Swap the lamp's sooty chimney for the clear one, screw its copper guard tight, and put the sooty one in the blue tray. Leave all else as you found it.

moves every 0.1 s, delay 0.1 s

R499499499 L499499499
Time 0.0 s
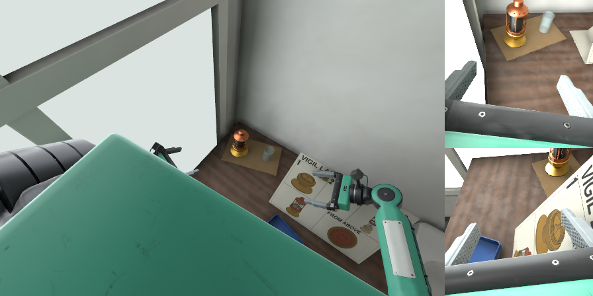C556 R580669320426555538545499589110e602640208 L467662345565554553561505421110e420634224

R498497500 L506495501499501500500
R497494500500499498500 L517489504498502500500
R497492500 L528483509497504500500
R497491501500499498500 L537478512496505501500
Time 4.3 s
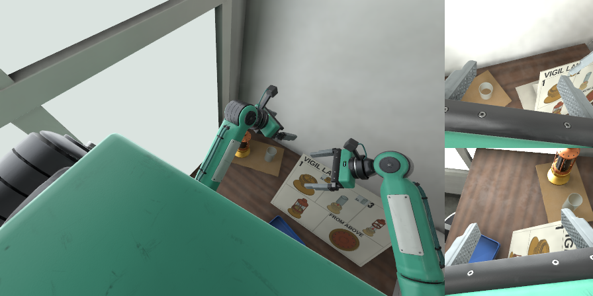C556 R572647326436571529536494593110e608634221 L553630362576559529540493409110e467649281

B487517556
B488516554
B491513544
R503500498500500500500 B494508527
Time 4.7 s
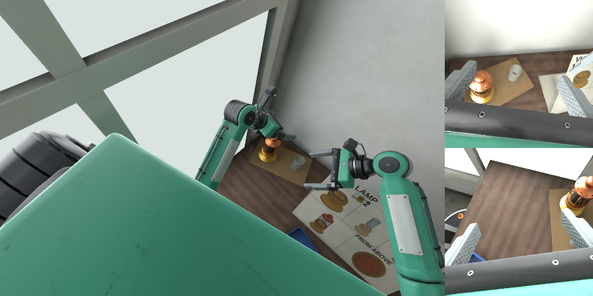C557 R572646326436571529535494593110e611634221 L554630362576558529540492409110e470649281

hold
R504500498
hold
hold
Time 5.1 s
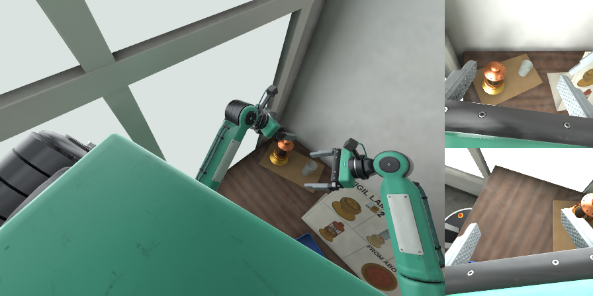C556 R573647326436571528535494593110e610634221 L554630362576558529540492409110e469649281

hold
hold
R499502499 L498502499
R500508499e500508502 L500508499e501508502
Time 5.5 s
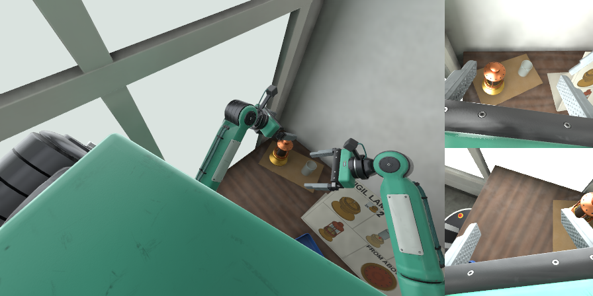C556 R572647326436571529535494593110e610634221 L554630362576558529540492409110e469649281

R500515499e500517502 L500515499e502517503
R499521500e500521502 L500520500e501521502
R499524500e499521501 L499524500e500520499
R498522499e499520501 L498523499e500520499
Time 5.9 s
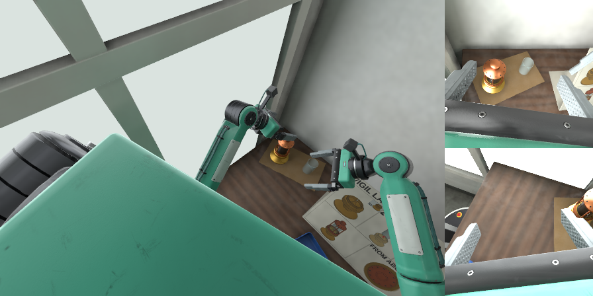C556 R572648326436571529535494593110e609636221 L554631362576559529540493409110e468651281

R498521499e500520501 L498521499e500520500
R499520499e500520502 L499519499e501520502
R499519499e500520502 L499519499e501520502
R499518500e500520502 L499518500e501520502
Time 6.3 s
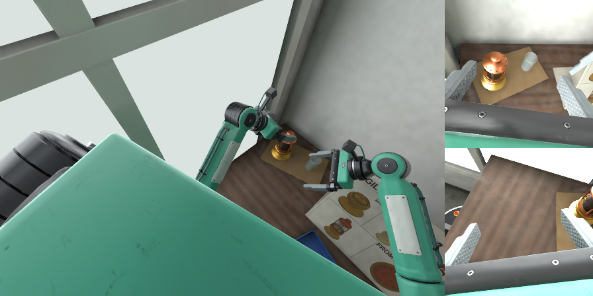C556 R573649326436571529535494593110e609636221 L554632362576559529540492409110e468651280

R499519500e500520502 L499519500e501520502
R499519499e500520501 L499519499e501520502
R499519499e500520501 L499518499e501520502
R499519499e500520502 L499518499e501520502
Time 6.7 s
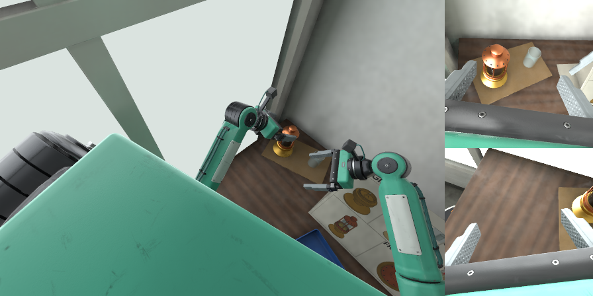C556 R572648326436571529535494593110e609635221 L554632362576559529540492409110e468650280

R499516499e501519503 L499516499e502520503
R499509499e502515503 L499510500e503516504
hold
hold
